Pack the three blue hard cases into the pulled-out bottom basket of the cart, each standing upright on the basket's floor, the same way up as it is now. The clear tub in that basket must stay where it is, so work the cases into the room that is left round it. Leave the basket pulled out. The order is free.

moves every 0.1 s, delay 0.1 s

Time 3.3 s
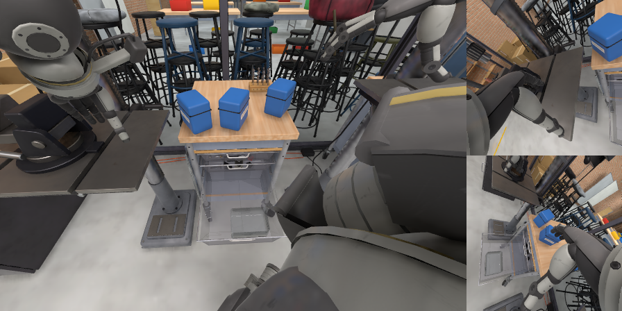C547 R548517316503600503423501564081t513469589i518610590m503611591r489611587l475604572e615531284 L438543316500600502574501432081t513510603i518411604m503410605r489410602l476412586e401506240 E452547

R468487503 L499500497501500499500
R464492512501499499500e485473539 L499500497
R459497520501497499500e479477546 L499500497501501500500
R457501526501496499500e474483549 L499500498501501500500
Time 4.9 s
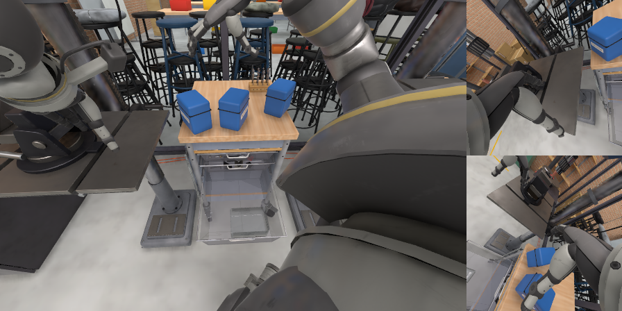C547 R490525354504599513401503510081t513469589i518610590m503611591r489611587l475604572e567534343 L436543310502600507571503430081t513510603i518411604m503410605r489410602l476412586e397507233 E452547

R481516524503482500500 L499500498
R481517525502482500500 L499500497501501499500
R481518525502481500500 L499500497
R481519525502481500500 L499500497
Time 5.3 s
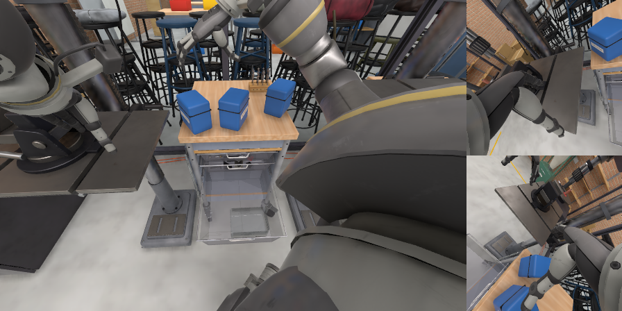C547 R481532365500599517401503484081t513469589i518610590m503611591r489611587l475604572e557540346 L436543309503600508571504429081t513510603i518411604m503410605r489410602l476412586e396508232 E452547

R482520526502482500500 L499500498
R482522527502482501500 L499500498
R481525529502481501500 L499500498
R481527531502482500500 L499500498500501500500
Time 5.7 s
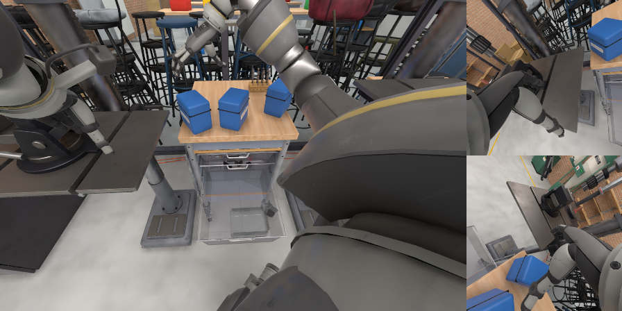C547 R473540376495598518409503458081t513469589i518610590m503611591r489611587l475604572e546543348 L435543308503600508571504429081t513510603i518411604m503410605r489410602l476412586e395508231 E452547

R481530532502483500500
R482531530502485501500 L499500498501500500500
R486529526502489501500
R490525520501492501500 L499500498
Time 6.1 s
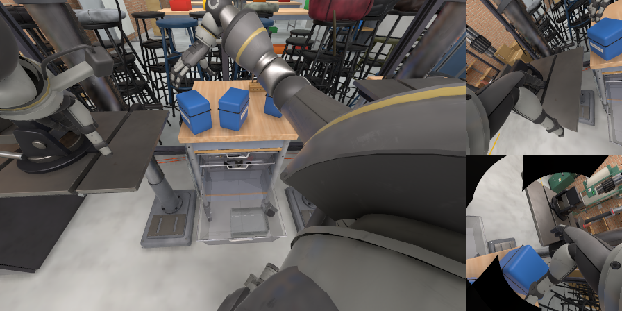C547 R465553389490598518423503437081t513469589i518610590m503611591r489611587l475604572e532544349 L435543308503600509570504429081t513510603i518411604m503410605r489410602l476412586e395508230 E452547

R494520513501495500500
R496514507 L500500499
hold
R500502501
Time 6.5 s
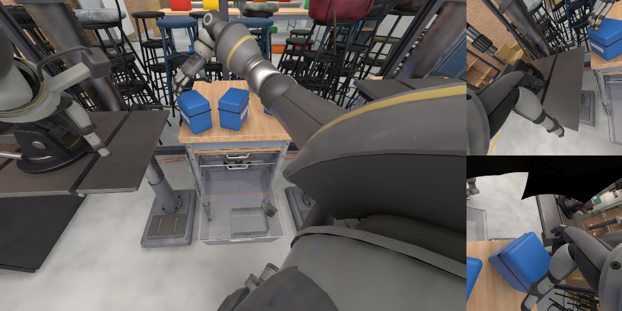C547 R461562395488598518428504430081t513469589i518610590m503611591r489611587l475604572e525543348 L435543307503600509570504429081t513510603i518411604m503410605r489410602l476412586e394509229 E452547

hold
hold
R501512501500499500500
R501524503
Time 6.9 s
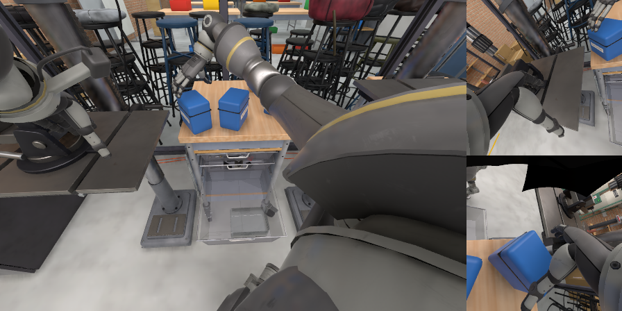C547 R461562396488598518428504431081t513469589i518610590m503611591r489611587l475604572e525543348 L435543307503600509570504429081t513510603i518411604m503410605r489410602l476412586e394508229 E452547

R501528503500499500500
R500522501
R500512500
hold
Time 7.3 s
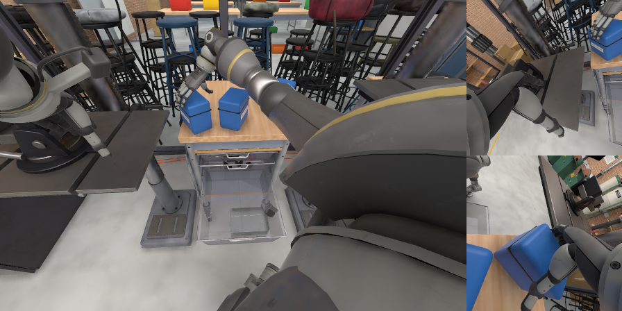C547 R462573396488598518429504430081t513469589i517610589m503611591r489611587l475604572e526547347 L435543307503600509570504429081t513510603i518411604m503410605r489410602l476412586e394509229 E452547

R500501500
hold
Rt494503504m500495507r498495506
Rt489512509m500494507r499494507
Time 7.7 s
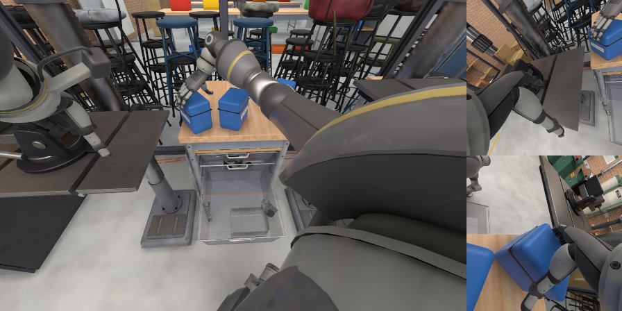C547 R461573396487598518429504430081t512469589i517610589m503611591r489611588l475604572e526548347 L435543307503600509570504429081t513510603i518411604m503410605r489410602l476412586e394508229 E452547

Rt490520512m500487507r499484508
Rt495521510m499484506r499484508
Rt501526508m498489506r497483506
Rt505537506m500496505r501498503
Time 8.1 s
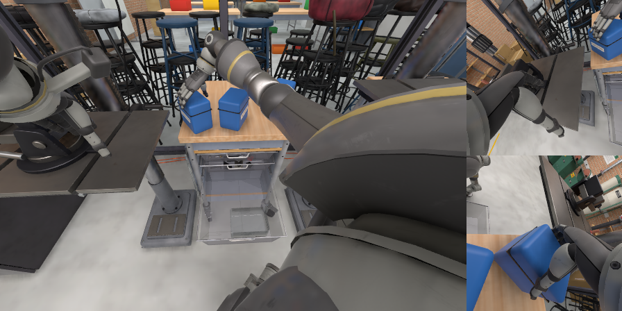C547 R461573396487597518429504430081t502488601i518610589m503598599r487596597l475604571e526548347 L435543307503600509570504429081t513510603i518411604m503410605r489410602l476412586e394509229 E452547

Rt502545502m501490505r503492504
Rt499540500m502482503r503481504
Rt498531500m501476504r502475505
Rm501477504
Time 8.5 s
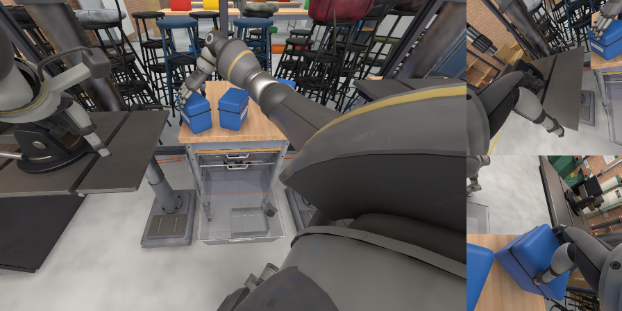C547 R462573397487597518429504430081t504502604i518610589m502601601r487598597l475604571e526548347 L435543307503600509570504429081t513510603i518411604m503410605r489410602l476412586e394509229 E452547

L500500500
hold
hold
R501495496500501500500
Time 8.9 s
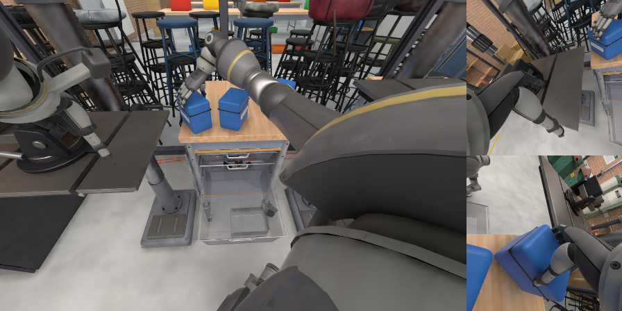C547 R461573397487597518429504430081t503501604i518610589m502600601r487597598l474604571e526548347 L435543307503600509570504429081t513510603i518411604m503410605r489410602l476412586e394509229 E452547

R503488490500503500500
R504481481500505501500
R506477472500507502500e531507499
R508477461500509503500e539509497
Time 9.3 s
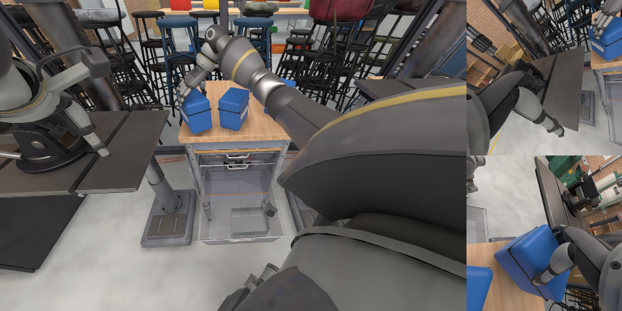C547 R463568391488597519425504434081t505501604i518610589m502600601r487597598l474605571e531550347 L435543307503600509570504429081t513510603i518411604m503410605r489410602l476412586e394508229 E452547

R509481453499509504500e543510494
R509487449499509505500e544509491
R509494448499510505500e543506488
R507503451499510505500e541504487
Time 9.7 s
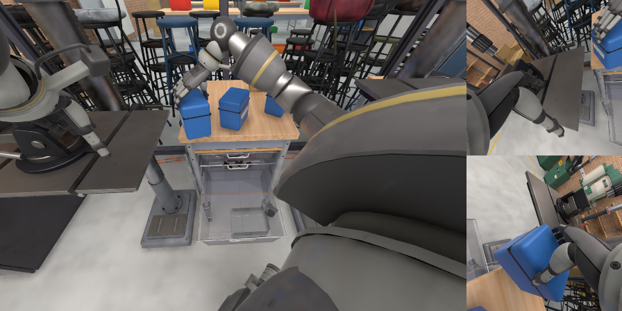C547 R467561371486597520417499445081t506501605i518610589m502600601r487596598l474605570e549553345 L435542307503600509570504429081t513510603i518411604m503410605r489410602l476412586e394508229 E452547

R505511456499510506500
R503521463500510505500
R501527468500511505500
R500534473500513505500
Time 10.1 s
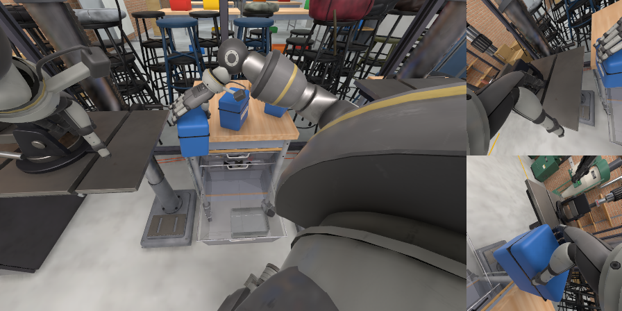C547 R468568354483596522409493458081t506501605i518610589m502600601r487596598l474605570e565554339 L435543307503600509570504429081t513510603i518411604m503410605r489410602l476412586e394508229 E452547

R499540477501515504500
R499544483501516504500
R498544487501517503500
R499542491500518502500
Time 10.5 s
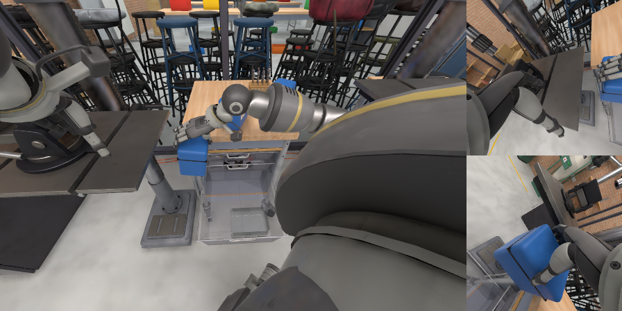C547 R468586345483595527403488479081t506501605i518610589m502600601r487596598l474605570e574558333 L435543307503600509570504429081t513510603i518411604m503410605r489410602l476412586e394508229 E452547

R499539494500518501500e497537479
R500537498501518500500e495539476
R500535500501519500500e492537475
R501533501500519499500
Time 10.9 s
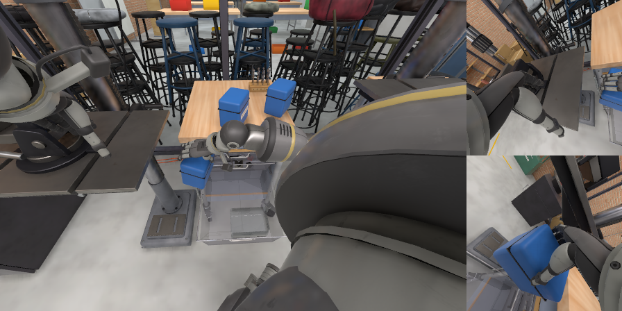C547 R468603343490595530401487506081t506501605i518610589m502600601r487596598l474605570e573572325 L435543307503600509570504429081t513510603i518411604m503410605r489410602l476412586e394508229 E452547

R502532502500518499500
R502531504500518498500
R503530505499518498500
R504528506499518499500
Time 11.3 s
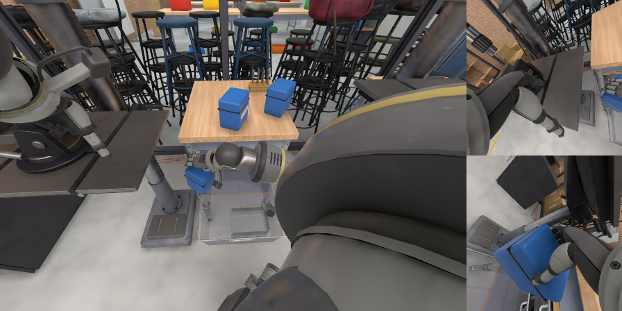C547 R469617345500595530406490533081t506501605i518610589m502600601r487596598l474605570e569586314 L435543307503600509570504429081t513510603i518411604m503410605r489410602l476412586e394508229 E452547

R505527507499518499500
R506527508498518498500
R506527508498518498500
R507526509498518498500
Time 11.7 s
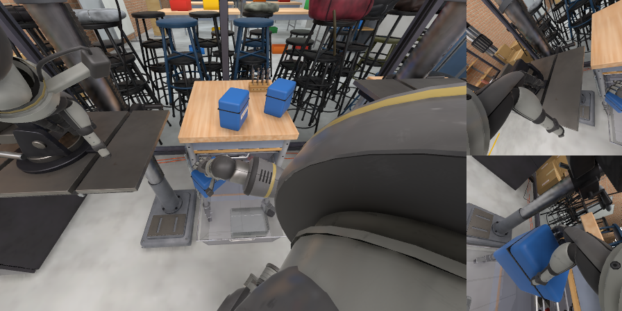C547 R471630348510596525418494557081t506501605i518610589m502600601r487596598l474605570e563595305 L435543307503600509570504429081t513510603i518411604m503410605r489410602l476412586e394508229 E452547

R507526510498518499500
R507527511497518499500
R508528511497518499500
R508529511497518499500
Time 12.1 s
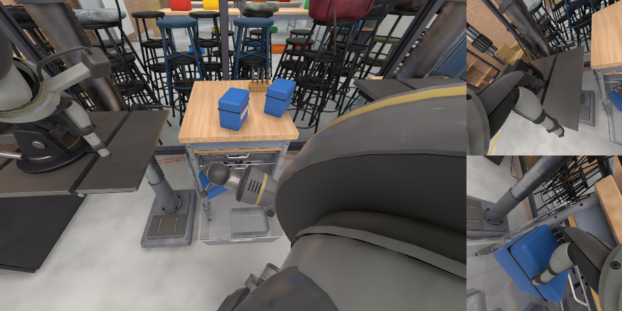C547 R475642352518597517436498577081t506501605i518610589m502600601r487596598l474605570e557600299 L435543307503600509570504429081t513510603i518411604m503410605r489410602l476412586e394508229 E452547

R509531511498518500500
R508534511498518500500
R508537511498517500500
R507539509498516500500
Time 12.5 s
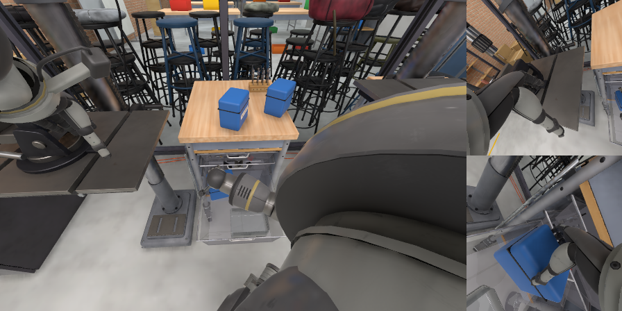C547 R479657357521597508459502591081t506501605i518610589m502600601r487596598l474605570e549604294 L435543307503600509570504429081t513510603i518411604m503410605r489410602l476412586e394509229 E452547

R506538507498514500500e480504498
R503532504499510500500e483502500
R501524502500506500500e486502500
R500512500
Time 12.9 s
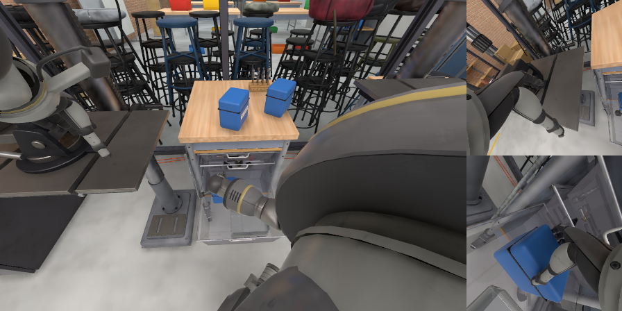C547 R481672359522598501476505597081t506501605i518610589m502600601r487596598l474605570e541606292 L435543307503600509570504429081t513510603i518411604m503410605r489410602l476412586e394508229 E452547

R500502500501501499500
hold
hold
R497506503500499499500
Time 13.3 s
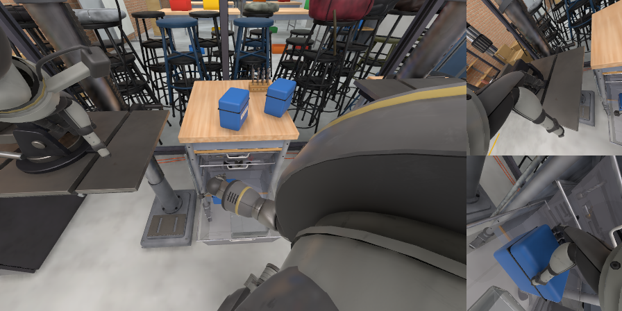C547 R481674359522597501477504597081t506501605i518610589m502600601r487596598l474605570e538606292 L435543307503600509570504429081t513510603i518411604m503410605r489410602l476412586e394508229 E452547

R494516505499499499500
R495527504499499499500
R498535502
R500539501
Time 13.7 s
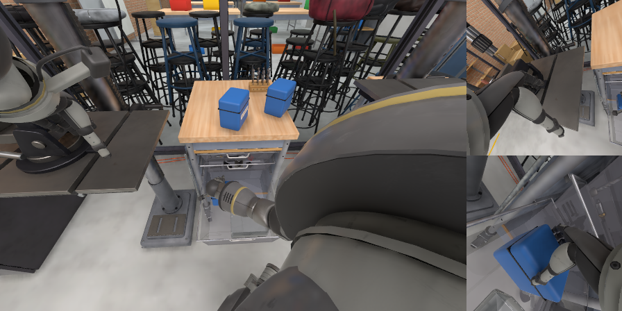C547 R479683360524597500476506597081t506501605i518610589m502600601r487596598l474605570e533606294 L435543307503600509570504429081t513510603i518411604m503410605r489410602l476412586e394508229 E452547

R499537500
R499529499
R499521499
R500514500
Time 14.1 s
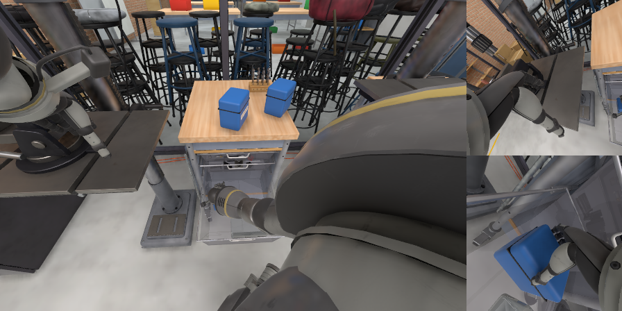C547 R479698360523597500476506597081t506501605i518610589m502600601r487596598l474605570e522604297 L435543307503600509570504429081t513510603i518411604m503410605r489410602l476412586e394508229 E452547

R500509500
hold
hold
hold
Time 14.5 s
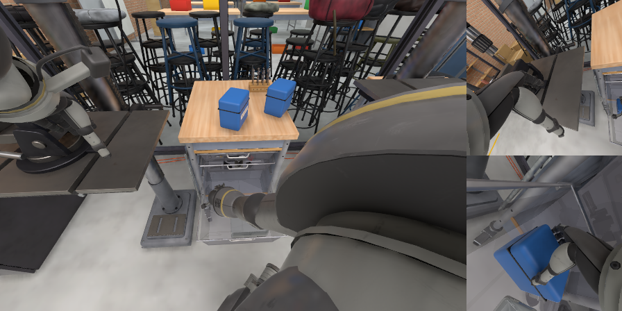C547 R479702361523597500476506597081t506501605i518610589m502600601r487596598l474605570e515602299 L435543307503600509570504429081t513510603i518411604m503410605r489410602l476412586e394508229 E452547

R500501500t498516501m501490503r501491503l500500499
Rt501500500m500500501r500500501l500501500
R500500500t500499500m500501500r500501500
R501498500m500500499r500500499l500501498
R501492499500499500500t498499500m500500499r500500499
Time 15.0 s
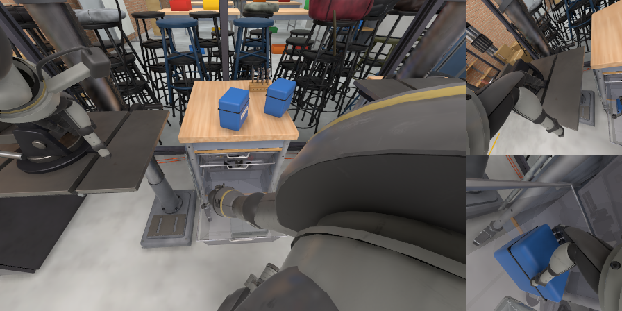C547 R479702361523597500476506597081t506499604i518610589m502602601r487598598l474605570e515601299 L435543307503600509570504429081t513510603i518411604m503410605r489410602l476412586e394509229 E452547

R500483499500498500500t498498499m500501498r500501499l500501500
R500472499500495500500t499491495m500505495r500505496
R500463497499493499500t504480490m501510491r502509493
R500454495497490498500t506478489m501509492r502509493e543504496
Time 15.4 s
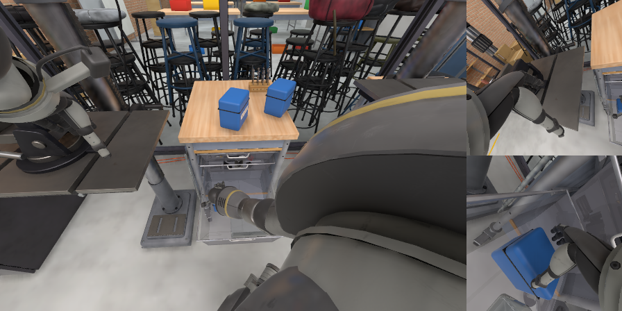C547 R479695360524597501473506596081t505496603i518610589m502603598r487600596l474606569e525605296 L435543307503600509570504429081t513510603i518411604m503410605r489410602l476412586e394508229 E452547

R499447493496487498500t506481490m501505495r502508494e541499502
R499445492496485497500t505488493e537495506
R498444492496484496500t503490493e530492511
R498445492496483496500m500499500
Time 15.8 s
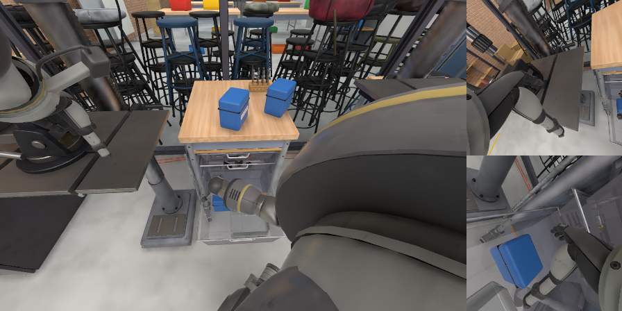C547 R479674358527596501456511589081t511472592i518610590m503611591r489610588l474604571e542605295 L435543307503600509570504429081t513510603i518411604m503410605r489410602l476412586e394508229 E452547

R499445492496482496500
R499444492497482497500t501499499
R500444493497482498500
R500444495498482500500
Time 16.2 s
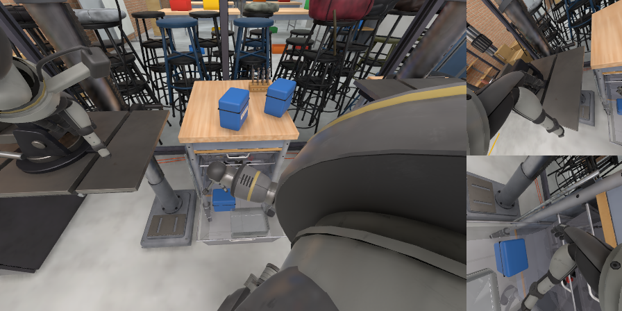C547 R479650354532595504436519574081t512470589i518610590m503610591r489611588l474604571e552600302 L435543307503600509570504429081t513510603i518411604m503410605r489410602l476412586e394509229 E452547

R501444496498482501500
R502444497498483503500
R502444499498485505500
R503445503498486507500
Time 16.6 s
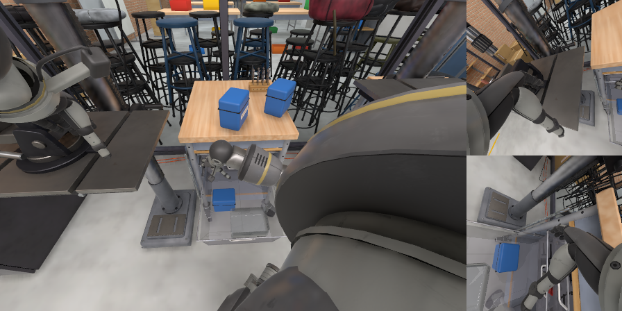C547 R480626352529595510418519554081t513469589i518610590m503610591r489611588l474604571e559593311 L435543307503600509570504429081t513510603i518411604m503410605r489410602l476412586e394509229 E452547

R504445506498486508500
R505446511498487508500
R506447516497488508500
R508449522497489507500
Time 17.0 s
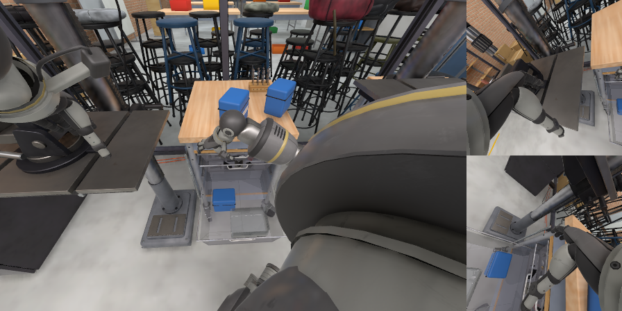C547 R481603354516598512407511536081t513469589i518610590m503610591r489611588l474604571e565584319 L435543307503600509570504429081t513510603i518411604m503410605r489410602l476412586e394509229 E452547

R510453527497489507500
R512456532497491505500
R514460536497492504500
R516463539498495502500
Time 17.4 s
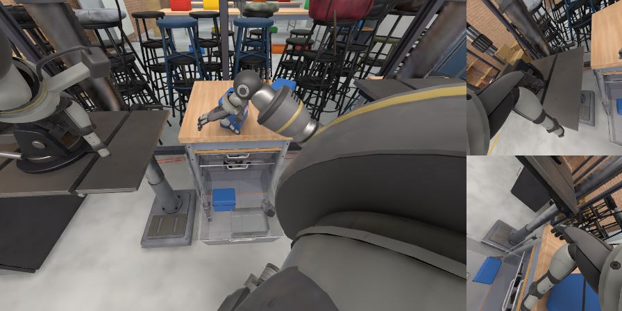C547 R484583365505599509402503520081t513469589i518610590m503610591r489611588l474604571e567574327 L435543307503600509570504429081t513510603i518411604m503410605r489410602l476412586e394509229 E452547

R517466540
R519470541500499500500
R520474541
R519479537
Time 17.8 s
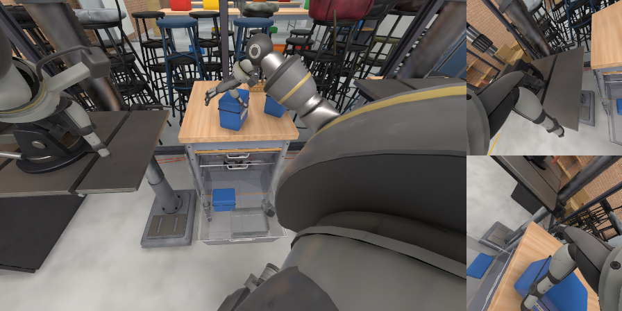C547 R492568382503600508401501515081t513469589i518610590m503610591r489611588l474604571e566563335 L435543307503600509570504429081t513510603i518411604m503410605r489410602l476412586e394508229 E452547

R517484532
R513493524
R509500517
R505503508
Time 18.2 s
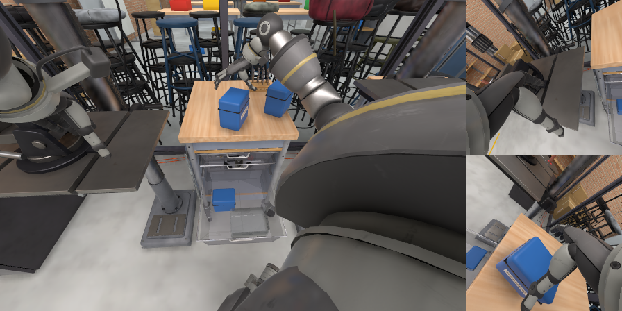C547 R499561396502600508401501515081t513469589i518610590m503610591r489611588l474604571e563556339 L435543307503600509570504429081t513510603i518411604m503410605r489410602l476412586e394508229 E452547

hold
hold
hold
R500512501500502500500
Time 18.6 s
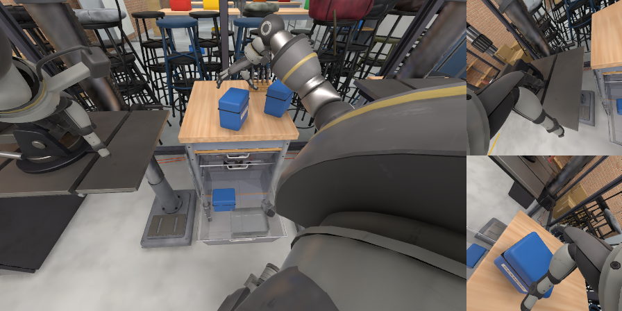C547 R500562398502600508401501515081t513469589i518610590m503610591r489611588l474604571e563556340 L435543307503600509570504429081t513510603i518411604m503410605r489410602l476412586e394508229 E452547

R499523502500503500500
R499526501
R500521501500501500500
R500513500
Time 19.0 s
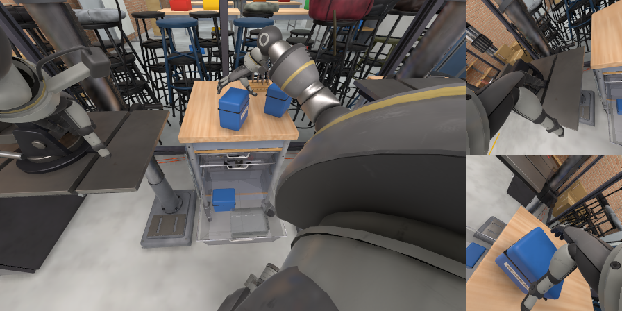C547 R500569398503600508402501518081t513469589i518610590m503610591r489611588l474604571e564559338 L435543307503600509570504429081t513510603i518411604m503410605r489410602l476412586e394509229 E452547

hold
hold
hold
Rt488508507m500495507r499495506
Rt489516511m500490507r500488508
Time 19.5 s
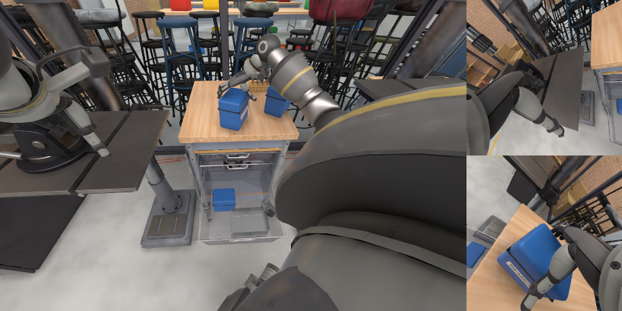C547 R500573399503600508402501518081t513469589i518610590m503610591r489611588l474604571e564560337 L435543307503600509570504429081t513510603i518411604m503410605r489410602l476412586e394508229 E452547

Rt491523512m500487506r499484508
Rt499523508m499486506r498483507
Rt503531507m500495506r499493505
Rt505542503m501494505r501496504
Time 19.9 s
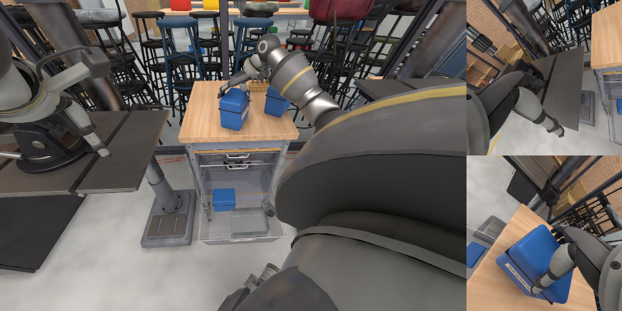C547 R500572399503600508402501518081t503490602i518610590m502599599r487596597l474604571e564560337 L435543307503600509570504429081t513510603i518411604m503410605r489410602l476412586e394508229 E452547

Rt501543502m501487505r502487505
Rt499534500m501480504r502481505
Rt498528500i500498501m501478505r502478506
hold
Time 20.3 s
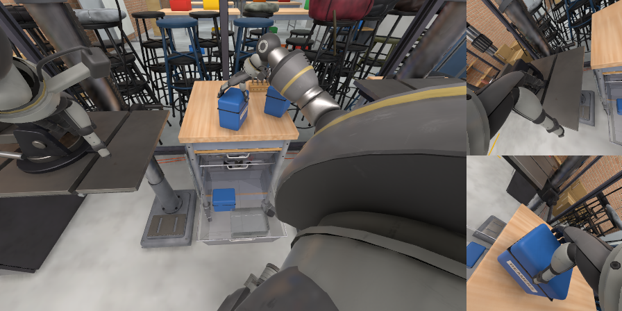C547 R500572399503600508402501518081t505504605i518611589m502603600r487600596l474605571e564560337 L435543307503600509570504429081t513510603i518411604m503410605r489410602l476412586e394509229 E452547

hold
R501498492500499500500i501499501e502504497
R502494483500498500500
R502489473500495501500
R503483466501493501500
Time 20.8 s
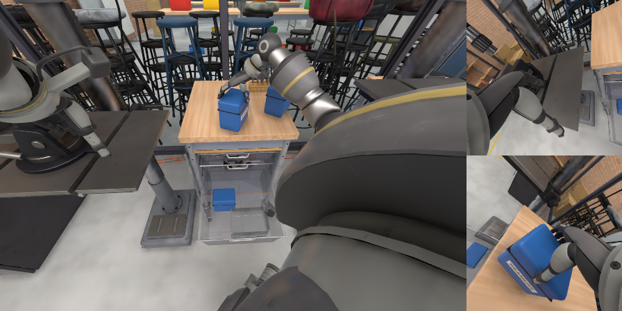C547 R500572395503600508401502517081t506503605i518610590m502603600r487600597l474605571e565561336 L435543307503600509570504429081t513510603i518411604m503410605r489410602l476412586e394508229 E452547

R503481458500489502500
R503483452500485503500
R502489449499483503500
R502496450499484502500
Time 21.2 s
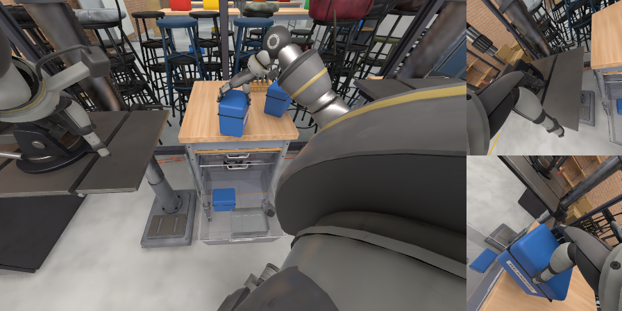C547 R501565378499600508400499501081t506503605i518610590m502603600r487599597l474605571e572563331 L435543307503600509570504429081t513510603i518411604m503410605r489410602l476412586e394508229 E452547

R501503455500487502500
R499511461500490501500
R497520467499493500500
R496528473500495499500
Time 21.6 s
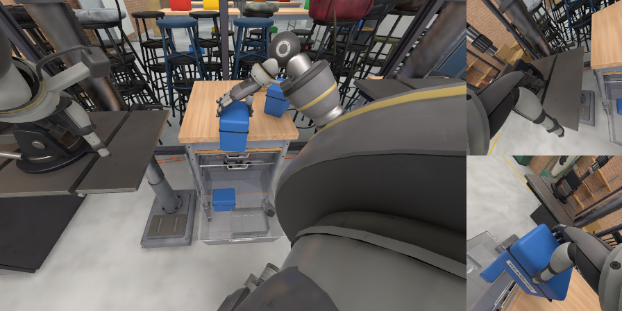C547 R501567359495600507402497482081t506503605i518610590m502603600r487599597l474605571e575570325 L435543307503600509570504429081t513510603i518411604m503410605r489410602l476412586e394508229 E452547

R495537478e501526476
R494543482501499499500e500526474
R493549486501500498500
R492550489501501498500
